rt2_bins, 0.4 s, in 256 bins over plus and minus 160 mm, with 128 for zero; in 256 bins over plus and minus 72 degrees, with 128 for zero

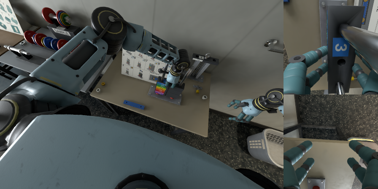R 444 -440 161, 0 0 -100, -100 -7 0, 64, tips 19 -40 131, 19 40 131, -19 40 131, -19 -41 131. L 488 -36 187, 6 -1 -100, 100 0 6, 43, tips 18 49 131, 19 -10 131, -19 -10 131, -19 49 131. Base. Camera 114 18 713, 42 16 -90, 34 -94 0

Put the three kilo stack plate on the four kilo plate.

0 128 128 128 128 128 128 109 128 128 128 128 128 128 128 128 128 128 128 128 128 128 128 128 128 128 130 128 170 131 128 89 153 128 89 153 128 176 138 128 128 128
